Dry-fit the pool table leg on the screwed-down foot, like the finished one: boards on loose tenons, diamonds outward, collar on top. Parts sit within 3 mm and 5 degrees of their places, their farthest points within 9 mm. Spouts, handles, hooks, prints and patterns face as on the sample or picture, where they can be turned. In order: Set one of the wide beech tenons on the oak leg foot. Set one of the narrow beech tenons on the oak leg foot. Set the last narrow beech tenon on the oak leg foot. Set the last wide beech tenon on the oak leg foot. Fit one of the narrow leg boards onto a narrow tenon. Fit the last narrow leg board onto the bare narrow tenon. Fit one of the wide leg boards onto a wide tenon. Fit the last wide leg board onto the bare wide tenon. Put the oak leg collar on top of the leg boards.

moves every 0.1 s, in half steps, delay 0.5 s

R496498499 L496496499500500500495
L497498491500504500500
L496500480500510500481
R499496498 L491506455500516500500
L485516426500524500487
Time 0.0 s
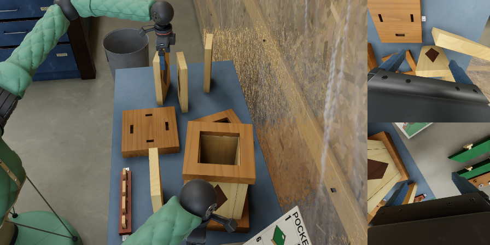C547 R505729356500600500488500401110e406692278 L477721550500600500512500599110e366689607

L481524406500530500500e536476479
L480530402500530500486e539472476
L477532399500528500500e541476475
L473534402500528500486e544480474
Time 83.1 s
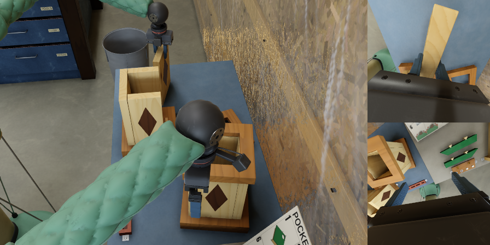C547 R505666356500600500488500401110e406629278 L470737576500600500598500483030e351655615

L529412454501482498500
L540414431501480498500e572462478
L543434415501484498500e584452471
L540450403500486500500e587456468
L532462401500486500500e586468466
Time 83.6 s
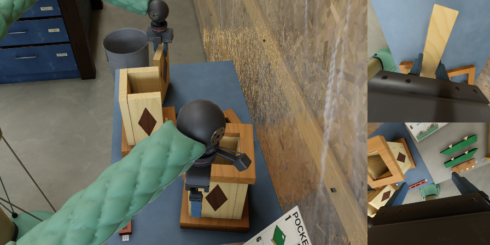C547 R505666356500600500488500401110e406629278 L471733576499600500599501485030e351655615

L519472397500488500500e580468464
L510478392501490498500e576466463
L498480389501492498500
L488480388500494500500
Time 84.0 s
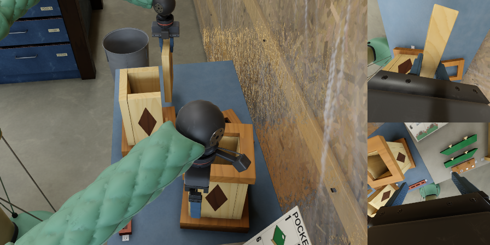C547 R505666356500600500488500401110e406629277 L480717558500600500600500500030e365647611

L478482395
L475486403e556480467
L476498422e549480469
L477508439500500500500
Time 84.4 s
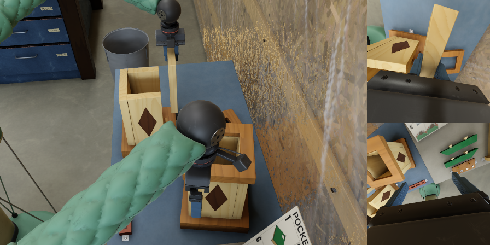C547 R505666356500600500488500401110e406629278 L484714538500600500600500508030e375642606

L483514466
L492514485
L495506494
hold
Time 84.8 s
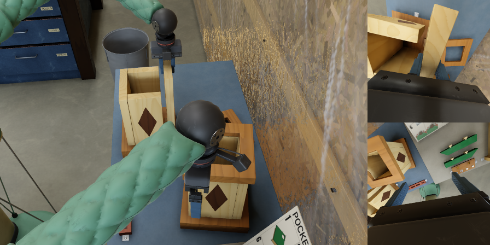C547 R505666356500600500488500401110e406629277 L480712516500600500600500509030e385638601

hold
hold
hold
L496496499500498500500
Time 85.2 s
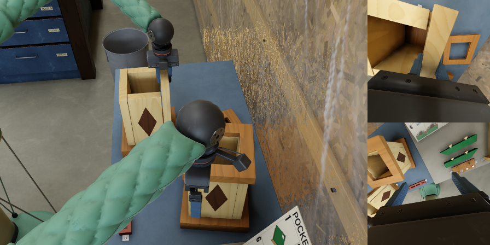C547 R505666356500600500488500401110e406629278 L478716510500600500600500510030e389638598

L494500498
L494500498
hold
L496492499
hold
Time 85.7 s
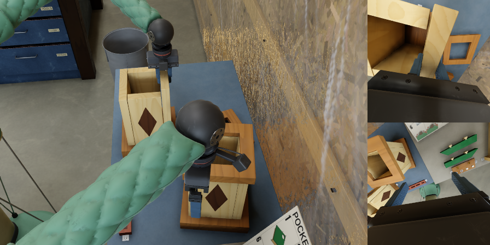C547 R505666356500600500488500401110e406629277 L477716509500600500600500510030e389638598

hold
hold
L496494499
L496496499
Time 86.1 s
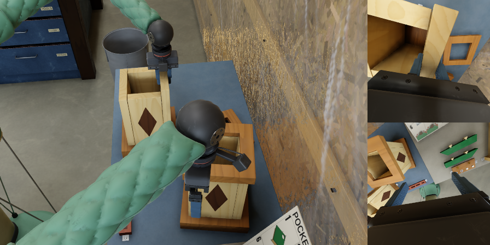C547 R505666356500600500488500401110e406629278 L477718510499600500599501510030e389638598

L497502497
L497506497
L496508499
L498506499
L498506499
hold
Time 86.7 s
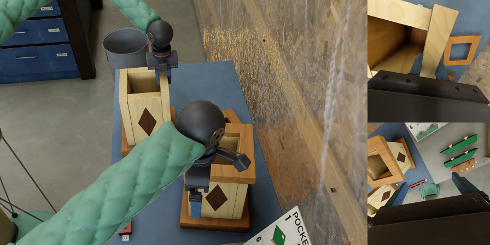C547 R505666356500600500488500401110e406629278 L477718510500600500599500510030e389638598

hold
L496514499
L496526499
L496534499
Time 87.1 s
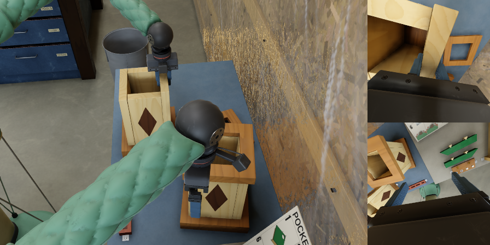C547 R505666356500600500488500401110e406629278 L477720509500600500599500510030e389639598

L496538501e521508487
L496536501e518504489
L496532501
L496524499
